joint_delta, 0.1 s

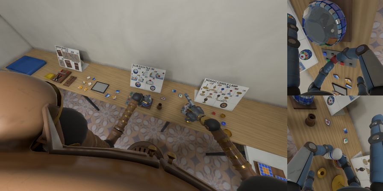R joints -77 -49 52 125 28 -42 101, 571 -228 253, 65 37 -66, 50 -87 0, 26, tips 0 -22 178, 127 0 173, 0 23 179, -116 0 177. L joints -30 -9 20 108 -10 -77 49, 591 240 118, 42 15 -90, -69 -59 -42, 15, tips 0 17 164, 131 0 170, 0 -18 163, -122 0 174. Torso joints 610. Base. Head 18 57. Camera 100 20 1041, 51 17 -84, 31 -95 0

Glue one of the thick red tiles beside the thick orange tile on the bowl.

R500500500500500500500485t500510495i503500498m500485492r500500500 L482461484530495546461485t500496498i502500498m500505496r500500500 B500500500 E499500
